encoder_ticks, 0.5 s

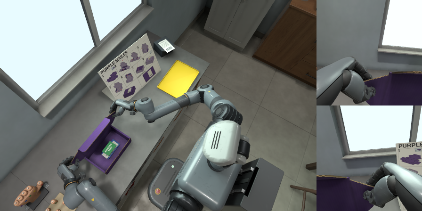R joints 27 45 -52 112 2 -44 108, 599 -26 177, 28 65 -71, 96 -26 14, 0, tips 17 37 123, 24 52 124, 6 52 125, -13 53 121. L joints 1 31 3 113 49 -53 36, 599 281 177, 27 -65 -71, -96 -27 -12, 4, tips 17 -34 123, 24 -53 124, 6 -54 124, -13 -56 121. Torso joints 685. Camera 189 248 1232, 19 -40 -90, -83 -55 6
2354,2559,1452,3327,2066,1548,3277,0,17,37,123,24,52,124,6,52,125,-13,53,121,2057,2403,2084,3333,2610,1445,2461,4,17,-34,123,24,-53,124,6,-54,124,-13,-56,121,685

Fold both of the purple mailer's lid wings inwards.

2354,2559,1453,3327,2066,1548,3279,0,19,53,117,24,47,121,6,47,122,-13,50,120,2057,2403,2084,3333,2610,1445,2461,0,19,-51,117,23,-46,120,6,-48,122,-13,-54,120,685
